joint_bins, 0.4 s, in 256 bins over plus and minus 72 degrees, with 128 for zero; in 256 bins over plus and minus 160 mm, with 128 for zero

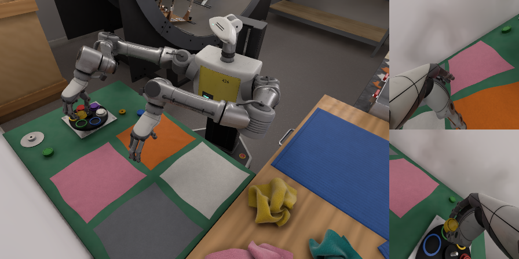R joints 69 86 -48 118 73 -82 61, 631 -394 918, 0 0 -100, 98 -19 0, 30, tips 15 27 134, 26 73 135, 7 73 135, -12 47 60. L joints 104 33 -69 85 -108 88 -106, 623 -72 905, 0 0 -100, -100 0 0, 104, tips 9 10 133, 25 -112 135, 7 -113 135, -11 -113 131. Torso joints 456. Base. Camera 1041 351 1593, -62 -32 -71, -50 86 6

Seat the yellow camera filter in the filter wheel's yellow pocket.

120 139 127 123 131 143 116 37 128 129 128 127 127 128 128 127 128 128 128 128 128 128 128 128 128 128 128 255 128 128 128 128 128 128 128 128 128 128 128 128 129 128 128 128
